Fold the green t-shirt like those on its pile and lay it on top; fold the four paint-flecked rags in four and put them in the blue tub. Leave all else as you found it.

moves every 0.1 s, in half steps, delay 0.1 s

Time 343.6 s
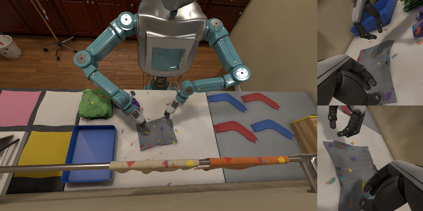C563 R494706326500600500577500436015t516534623i521562624m504565624e421649388 L540706343500600500560500580015t516466623i521438625m504435625e625643374

R500528514500506500500 L492530502498482500500e482522497
R498530512 L494530502498488500500
R498532508 L496532502t500503500
R500534504 L498534500
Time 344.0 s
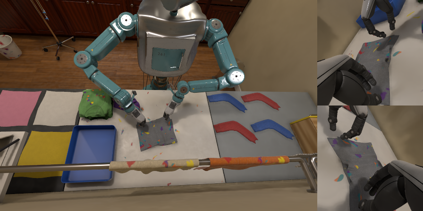C563 R493712330500600500575500433020t515529624i521565625m504565625e420651390 L538712343500600500547500588020t515470625i521435625m504435625e621648374

R500536502t500499500 L500536500
R500534502 L500534500
R500520502 L500520500
hold
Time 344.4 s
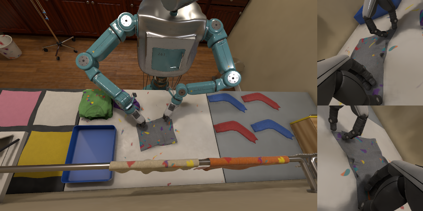C563 R493720330500600500574500433021t515528624i521564625m504565625e421654391 L538720343500600500547500588022t515472624i521435625m504435625e620653375

Rm500501501 L500504502m500499500
Ri500501501
hold
Rt500505500i500496500m500496500 L500504500t500495500i500505500m500504500
R500506500i500495500m500495500 L500504500502500500500
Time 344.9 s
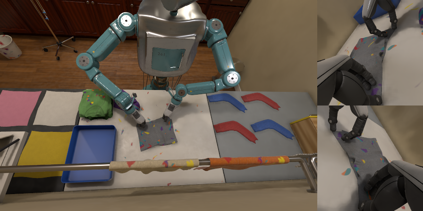C563 R493720330500600500574499433020t515529624i521564626m504564625e421654391 L538720343500600499547501588021t515471624i521436626m504436625e620653375

Rt500505500i500494500m500495500 L500504500t500495500i500506500m500505500
Rt500505500i500495500m500495500 Lt500495500i500506500m500505500
Rt500505500i500494500m500495500 Lt500496500i500506500m500505500
R498506502t500505500i500494500m500495500 Lt500495500i500506500m500505500
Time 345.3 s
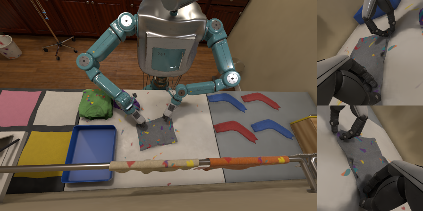C563 R494720330501600500574499433007t515535625i521558626m504557625e421654390 L538720343500600500547501588008t515465624i521443626m504442625e620653375

Rt500505500i500494500m500495500 L502504500t500495500i500507500m500505500
Rt500505500i500493499m500495500 Lt500495500i500507499m500505500
Rt500505500i500493499m500495500 Lt500495500i500508498m500505500
Rt500506500i500496499m500495500 Lt500495500m500505500
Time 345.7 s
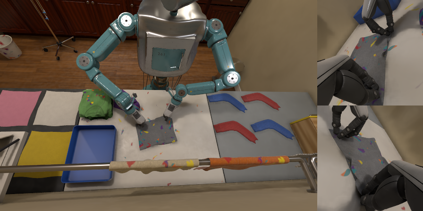C563 R494720330501600500575499433000t515539625i521553626m504552626e421654390 L538720343500600500547500588000t515460625i521450626m504448625e620653375

Rt500507499i500498499m500494499 Lt500494500m500505500
Rt501510497i499493498m500497499 Lt500494499m500504500
Rt502523490i498483493m501493495 Lt501492497i499505498m500502499
Rt504534482i497475488m501489493 Lt503479491i498514494m501506496
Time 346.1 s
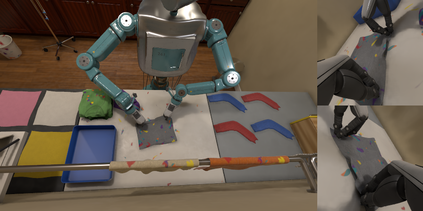C563 R494720330501600500575499433000t515540626i521552626m504550626e421654390 L538720343500600500547500588000t514458626i522450626m504452626e620653375

R498506502t504537480i497474487m501488493 Lt504468483i497522489m501509494
Ri497475487 Lt505465481i497524487m501511493
Lt506467482m502510494
hold
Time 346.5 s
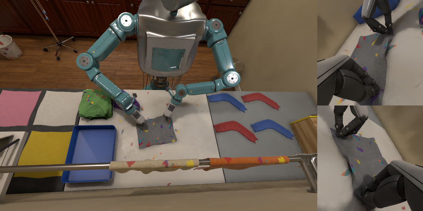C563 R494720330500600500575499433000t516544624i522549625m507549625e421654390 L538720343500600500547500588000t513453623i521451625m504453624e620653375

Ri496477488 Lt506470483
R500506500t504533482 L500502498i497523488
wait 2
L498500498t507470484i497522488
R500506500
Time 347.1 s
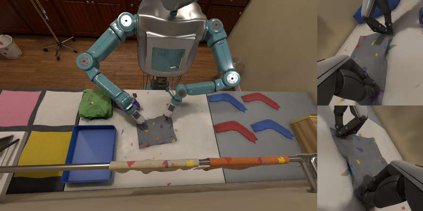C563 R494720330500600500574500433000t516544624i522549625m507550625e421654390 L538720343500600500547500588000t512452623i521453625m502453624e620653375

hold
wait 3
R500500498 L500494496
R502490496 L502484494
R502480492 L504476490
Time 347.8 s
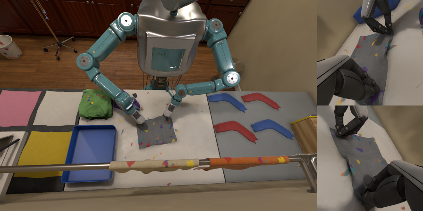C563 R494719330500600500574500433000t516544624i522549625m507550625e421654390 L537720343500600500547500588000t512452623i521453625m502453624e620653375

R502472490 L504474490
R500470490 L504472490e504476494
R500470490 L504472490t503505501i500497501m502497501e504472492
R500478492 L504478494t502505501i501496501m501496501e504482496
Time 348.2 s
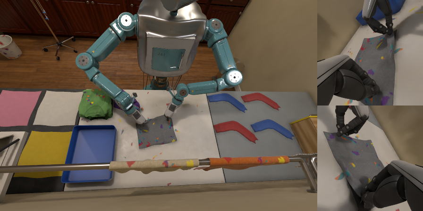C563 R494714328500600500575500433000t516544624i522549625m508549625e421651389 L539714341500600500547500588000t512452623i521453625m502453624e621647374

L502490498t501505500i501497501
Lt501497498i500504499m500499500
R500500500 Lt500498499i500503499
hold
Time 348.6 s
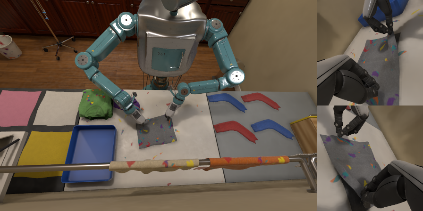C563 R494712327500600500575500433000t516544624i522549625m507549625e421651388 L539712340500600500547500588000t514456623i523449626m503450625e621647374

Lt500499499i500502499
L500502504498502500500t500505500i500497500m499494501
L500506510496502502500t499515501i500487501m498485502
L500508512t500522501i501480501m499484501
L500508512498502502500i501482501m501484500
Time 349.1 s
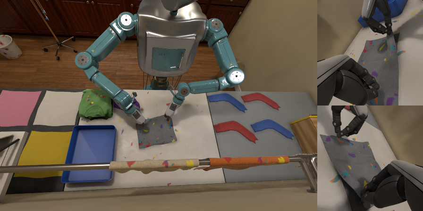C563 R494712327500600500575500433000t516544624i522549625m508549625e421651388 L539712341499600498547502588007t513464624i523442626m502441626e622648374

L498508512496504502500i499490499
L500508512
L500508512496502502500
L500508512496502502500i499500500
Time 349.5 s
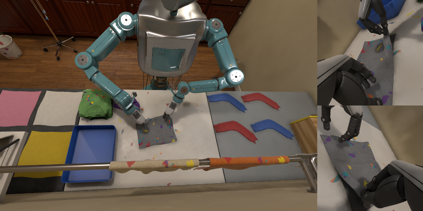C563 R494712327500600500575500433000t516544624i522549625m508549625e421651388 L539714343498600496549504587034t514477624i523429626m503429626e623650375

L498512510498502502500t501499501i499501500m501501500
L500516504
L500520502
L500520502
